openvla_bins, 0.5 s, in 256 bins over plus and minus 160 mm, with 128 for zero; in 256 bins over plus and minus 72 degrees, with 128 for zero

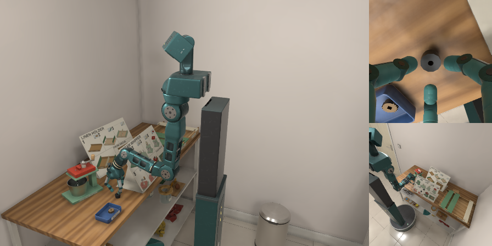R -391 386 1629, -1 93 37, 100 -2 9, 39, tips 0 -27 152, 24 14 153, -24 14 152. Base. Camera 1861, 2 -93 -37

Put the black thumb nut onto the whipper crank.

127 150 137 128 128 129 67 128 128 128 128 128 128 128 128 128 128 128 128
